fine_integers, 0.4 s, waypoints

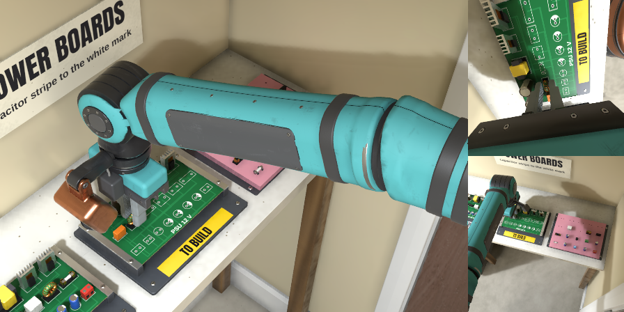R 742 178 36, 0 0 -100, -99 -14 0, 14. Camera 173 539 873, 48 -48 -73, -68 -73 3
74173,17795,3622,23664,-20634,-66,1378

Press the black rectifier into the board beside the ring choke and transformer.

75003,12797,6653,23434,-20432,466,1378
